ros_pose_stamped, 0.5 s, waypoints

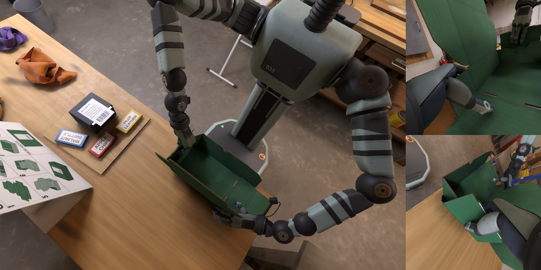R 471 -132 91, 22 -24 -95, 3 97 -24, 0, tips 12 31 104, 18 40 105, 1 42 106, -11 43 103. L 523 137 28, -17 -72 -67, -78 51 -36, 78, tips 16 6 104, 18 -80 106, 3 -89 105, -11 -90 102. Base. Camera 710 69 805, -41 -21 -89, -63 77 11
right_pose: {position: {x: 0.4713, y: -0.1319, z: 0.0907}, orientation: {x: 0.000, y: 0.986, z: -0.122, w: 0.110}}
right_gripper: {position: 0.0000}
right_thumb: {thumb_x: 0.0123, thumb_y: 0.0310, thumb_z: 0.1044}
right_index: {index_x: 0.0183, index_y: 0.0402, index_z: 0.1048}
right_middle: {middle_x: 0.0012, middle_y: 0.0417, middle_z: 0.1058}
right_ring: {ring_x: -0.0112, ring_y: 0.0430, ring_z: 0.1030}
left_pose: {position: {x: 0.5226, y: 0.1370, z: 0.0281}, orientation: {x: 0.374, y: -0.835, z: 0.323, w: 0.243}}
left_gripper: {position: 0.0782}
left_thumb: {thumb_x: 0.0157, thumb_y: 0.0062, thumb_z: 0.1035}
left_index: {index_x: 0.0177, index_y: -0.0798, index_z: 0.1062}
left_middle: {middle_x: 0.0031, middle_y: -0.0893, middle_z: 0.1050}
left_ring: {ring_x: -0.0109, ring_y: -0.0899, ring_z: 0.1024}
base: {forward: 0.0000, left: 0.0000, turn_left: 0.000}

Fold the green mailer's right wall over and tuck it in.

right_pose: {position: {x: 0.4708, y: -0.0971, z: 0.0993}, orientation: {x: 0.013, y: 0.974, z: -0.198, w: 0.112}}
right_thumb: {thumb_x: 0.0190, thumb_y: 0.0631, thumb_z: 0.0874}
right_index: {index_x: 0.0161, index_y: 0.0286, index_z: 0.0994}
right_middle: {middle_x: 0.0041, middle_y: 0.0321, middle_z: 0.1012}
right_ring: {ring_x: -0.0095, ring_y: 0.0345, ring_z: 0.0983}
left_pose: {position: {x: 0.5208, y: 0.1353, z: 0.0212}, orientation: {x: 0.370, y: -0.836, z: 0.328, w: 0.238}}
left_gripper: {position: 0.0761}
left_thumb: {thumb_x: 0.0036, thumb_y: 0.0049, thumb_z: 0.1026}
left_index: {index_x: 0.0187, index_y: -0.0788, index_z: 0.1064}
left_middle: {middle_x: 0.0031, middle_y: -0.0894, middle_z: 0.1050}
left_ring: {ring_x: -0.0108, ring_y: -0.0897, ring_z: 0.1025}
base: {forward: 0.0001, left: 0.0000, turn_left: 0.000}
